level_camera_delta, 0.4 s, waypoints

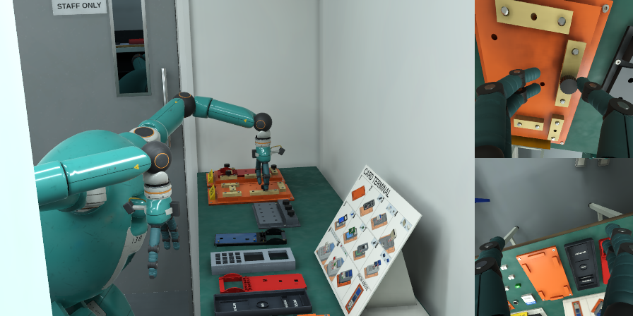R -189 550 1245, 0 100 1, 17 -1 98, 126, tips 0 -75 146, 12 74 147, -12 74 147. L 78 659 2149, 0 100 5, 17 4 -98, 46, tips 0 38 147, 12 -25 147, -12 -25 146. Base. Camera 720, -1 25 97, 100 4 0

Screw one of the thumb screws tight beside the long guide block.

R498499501500500500500 L465501513501500501483t500483497i500500500m500500500 B499500501
